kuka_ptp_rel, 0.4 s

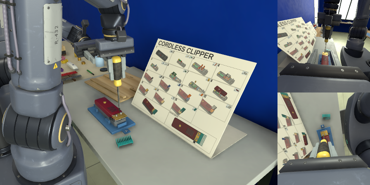R joints -51 14 -17 108 -13 70 140, 339 -64 203, 0 0 -100, -98 17 0, 29. L joints 67 26 61 121 38 60 60, 355 102 215, 0 -97 -26, -100 0 0, 42. Torso joints 532. Base. Camera 17 -665 469, 50 74 -44, 82 -57 -3

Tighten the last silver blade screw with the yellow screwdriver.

R: PTP_REL {A1 5.36, A2 -0.52, A3 6.45, A4 0.15, A5 -1.85, A6 -0.06, A7 -42.77}
R: GRIP(11.8)
L: PTP_REL {A1 0.07, A2 -0.07, A3 0.05, A4 0.07, A5 0.05, A6 0.00, A7 -0.05}
